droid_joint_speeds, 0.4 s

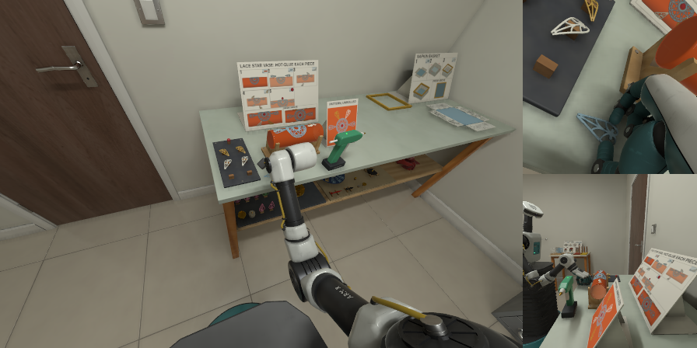R joints 33 6 110 3 -94 6, 568 -266 0, 3 0 -100, 100 -8 3, 11, tips 18 28 107, 18 64 108, 6 44 67, -10 40 60, -21 40 54. Torso joints 196. Base. Camera 163 -33 506, 62 -27 -74, -34 -94 6

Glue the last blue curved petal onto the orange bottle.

[0.39, 0.46, -0.09, 0.38, -0.45, 0.05, 1.00, 0.000, 0.000, 0.000, 0.000, 0.000, 0.000, 0.000, 0.000, 0.000, 0.000, 0.000, 0.000, 0.000, 0.000, 0.000, 0.000, 0.000, 0.000, 0.000]
